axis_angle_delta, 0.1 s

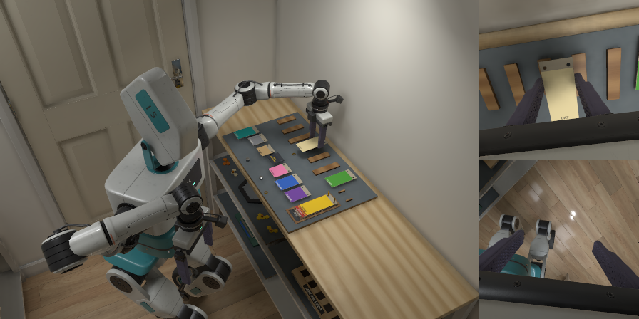R 297 -225 249, 0 0 -100, 0 -100 0, 128. L 424 607 73, 0 0 -100, 74 -67 0, 57. Base. Camera 726 -838 1308, -31 67 -68, 92 39 -3

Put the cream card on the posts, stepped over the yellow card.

right position: 0.0 0.0 0.0
left position: 1.6 -4.8 0.4; rotation: -0.61 0.78 -0.18 0.3; gripper: 5.1
base: 0.0 0.0 0.0
